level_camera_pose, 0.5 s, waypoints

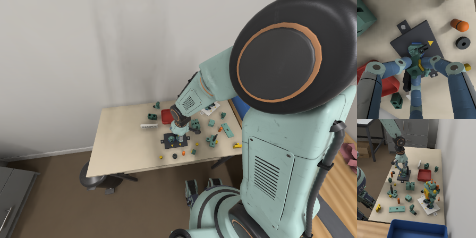R 4 620 284, -4 100 6, -79 0 -62, 20, tips 0 -18 146, 15 8 145, -17 8 146. Base. Camera 705, 0 85 53, 100 0 0
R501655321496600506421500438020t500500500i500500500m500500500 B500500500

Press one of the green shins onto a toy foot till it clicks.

R501656321496600506422500437005t500507497i494497497m509493495 B499500500
